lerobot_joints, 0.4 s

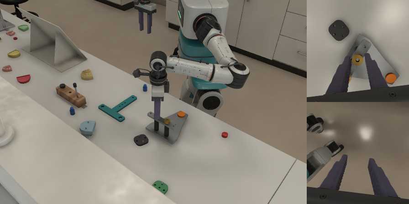R joints 121 50 -107 131 -70 83 -149, 321 -179 168, 0 0 -100, 72 -70 0, 49. L joints 117 104 -107 112 88 -100 5, 295 520 116, 0 -1 -100, -6 -100 1, 32. Torso joints 388. Base. Camera 372 1502 966, -5 -78 -62, -100 5 1
{"right_j1.pos": 121.4, "right_j2.pos": 49.8, "right_j3.pos": -107.4, "right_j4.pos": 131.3, "right_j5.pos": -70.3, "right_j6.pos": 82.6, "right_j7.pos": -148.6, "right_grip.pos": 38, "left_j1.pos": 117.0, "left_j2.pos": 104.5, "left_j3.pos": -107.4, "left_j4.pos": 112.3, "left_j5.pos": 87.6, "left_j6.pos": -100.4, "left_j7.pos": 4.9, "left_grip.pos": 25, "t1.pos": 387.7, "forward.pos": 0.0, "left.pos": 0.0, "turn_left.pos": 0.0}

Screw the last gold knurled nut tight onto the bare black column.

{"right_j1.pos": 120.9, "right_j2.pos": 49.8, "right_j3.pos": -107.8, "right_j4.pos": 131.5, "right_j5.pos": -71.0, "right_j6.pos": 82.1, "right_j7.pos": -148.4, "right_grip.pos": 38, "left_j1.pos": 122.1, "left_j2.pos": 105.0, "left_j3.pos": -112.2, "left_j4.pos": 112.5, "left_j5.pos": 86.2, "left_j6.pos": -101.1, "left_j7.pos": 56.7, "left_grip.pos": 25, "t1.pos": 392.2, "forward.pos": 0.1, "left.pos": 0.0, "turn_left.pos": 0.0}
